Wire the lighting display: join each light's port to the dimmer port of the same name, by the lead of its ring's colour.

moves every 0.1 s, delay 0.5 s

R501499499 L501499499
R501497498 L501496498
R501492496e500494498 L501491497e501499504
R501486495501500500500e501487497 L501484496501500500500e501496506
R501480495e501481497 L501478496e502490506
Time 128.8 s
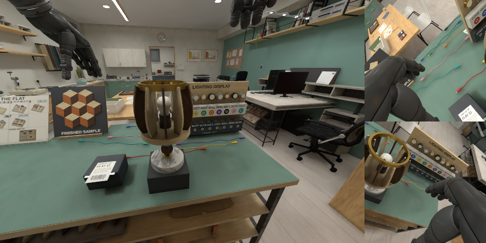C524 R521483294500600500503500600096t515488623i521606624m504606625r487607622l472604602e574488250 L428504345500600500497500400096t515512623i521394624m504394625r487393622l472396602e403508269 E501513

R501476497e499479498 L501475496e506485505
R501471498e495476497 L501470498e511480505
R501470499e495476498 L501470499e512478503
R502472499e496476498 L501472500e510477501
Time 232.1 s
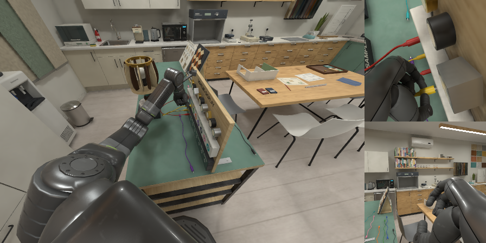C544 R623539262457549576544438565016t517525607i517568608m506543575r490540566l478539560e613603187 L510611396543585469522457412000t516464605i519444608m506455563r490457555l478458551e450597335 E535544

L503498499500503499500
L498499500500505499500
L497499500
hold
hold
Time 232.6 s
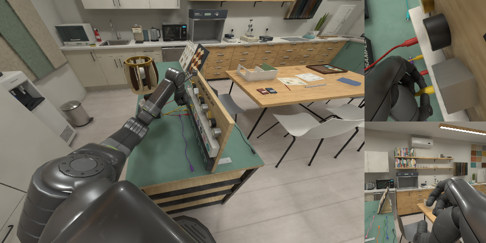C544 R624539262457549576544438565016t517525607i517568608m506543575r490540566l478539560e613603187 L510611396543585470523458412000t516464605i519444608m506455563r490457555l478458551e450597335 E535544

hold
L500498500500501500500t502481488i504519488
Lt500493497i501507497
Lt500501500i500501500
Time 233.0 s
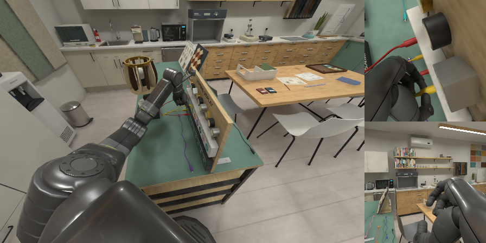C544 R623540262457549576544438565016t517525607i517568608m506543575r490540566l478539560e612603187 L507611396542585468519457412000t517464606i519444608m506455563r490457555l478458551e447596335 E535544

Lt500501500i500499500
Lt500502499i500499499
Lt500502499i500498499
Lt500506499i499494499m500501502r500501501l500501501
Lt500510501i499489499m500501505r501503503
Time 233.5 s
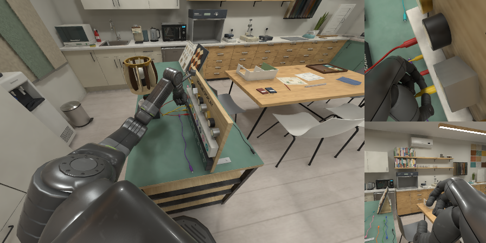C544 R623540262457549576544438565016t517525607i517568608m506543575r490540566l478539560e612603187 L508611396542585468518457411003t517466607i518442609m506455563r490457555l478458551e447596335 E535544

Lt500507501m500501506r500501505l500501504
Lt500502500i500495500m500500506r500501504l501501504
Lt500499500m500500506r500500507l501501506
Lm500501505r500501505
L498497500m500501504r500501505l501501504
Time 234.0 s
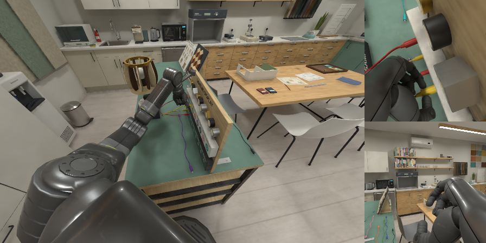C544 R623540262457549576544438565016t517525607i517568608m506543575r490540566l478539560e612603187 L508611396542585468518457411011t517472606i518436608m506455564r490458556l478459551e447596335 E535544

L495489499502504500500r500500502l500500502
L491479497503508500500
L486470488505513499500l500500501
L483467476505517498500e475494499
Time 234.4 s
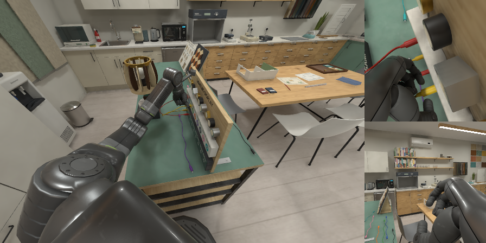C544 R623540262457549576544438565016t517525607i517568608m506543575r490540566l478539560e612603187 L508611396542585468518457411016t517475606i518431607m506456572r490460564l478461557e447596335 E535544

L486472463506519498500e462493495
L492480454506519498500e456490493
L497486448505519497500e460494489
L499491446504520496500
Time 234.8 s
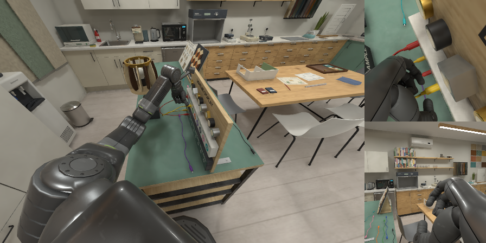C544 R623540262457549576544438565016t517525607i517568608m506543575r490540566l478539560e612603187 L505605395539586467510461409015t517474607i518431608m506457574r490460566l478461559e444594336 E535544

L501497447504520496500
L501504448504520496500
L501512449504519496500
L500520451504519495500
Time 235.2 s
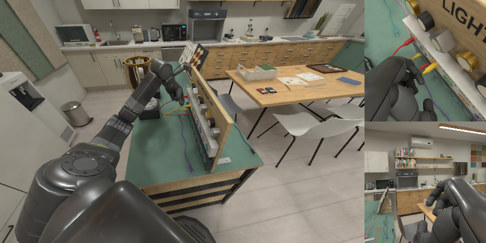C544 R623539262457549576544438565016t517525607i517568608m506543575r490540566l478539560e612603187 L501596378533588466485469406015t517474607i518431608m506457574r490460566l478461560e429591333 E535544

L501527456503519495500
L501532460503519495500
L501535462503519495500
L501537464502519495500
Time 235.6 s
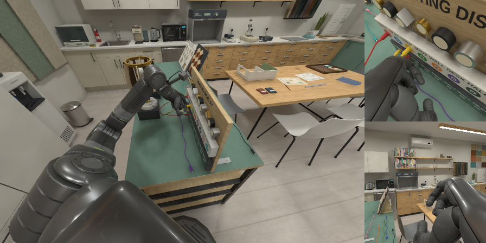C544 R623540262457549576544438565016t517525607i517568608m506543575r490540566l478539560e612603187 L501597358528589463459476412015t517474607i518431608m506457574r490460566l478461560e420595326 E535544

L501538465502519494500e488520465
L501538466502519494500e490519465
L502540467501519494500
L503541470501519494500
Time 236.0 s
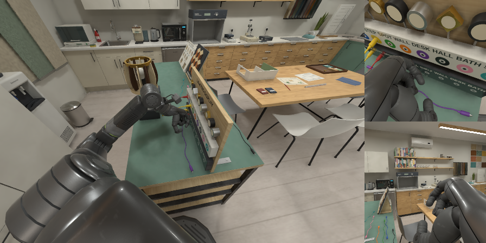C544 R623540262457549576544438565016t517525607i517568608m506543575r490540566l478539560e612603187 L501609342524589461437484424015t517474607i518431608m506457574r490460566l478461560e412603315 E535544

L506544477501519494500
L510544485501518494500
L511537494500515495500
L509527499500511496500
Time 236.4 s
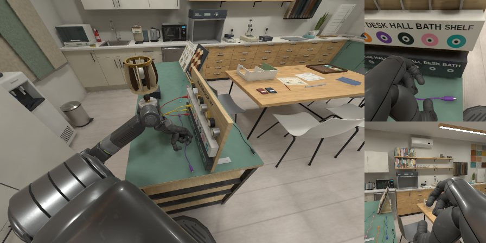C544 R623540262457549576544438565016t517525607i517568608m506543575r490540566l478539560e612603187 L502624328520588457418491443015t517474607i518431608m506457574r490460566l478461560e407610302 E535544

L505514502500506498500
hold
hold
hold
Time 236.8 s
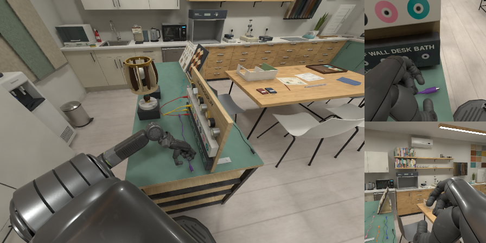C544 R623540262457549576544438565016t517525607i517568608m506543575r490540566l478539560e612603187 L505641321517587454407498464015t517474607i518431608m506457574r490460566l478461560e409614296 E535544

L504505501
L509511502
L512518502500499500500
L512520502
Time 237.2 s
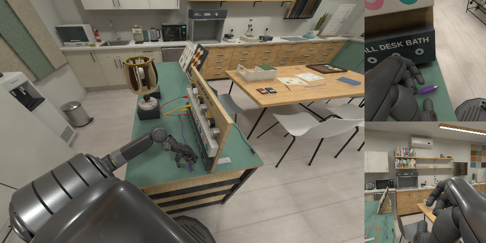C544 R623540262457549576544438565016t517525607i517568608m506543575r490540566l478539560e612603187 L506645321516587453405500469015t517474607i518431608m506457574r490460566l478461560e411616296 E535544

L507518502
L503512501
L500506501
hold
hold
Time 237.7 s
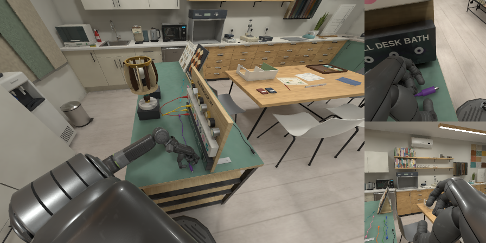C544 R623540262457549576544438565016t517525607i517568608m506543575r490540566l478539560e612603187 L509650321516587453405500468015t517474607i518431608m506457574r490460566l478461560e415618296 E535544

hold
Lt500497500i500503500
Lt500495500i500505500
hold
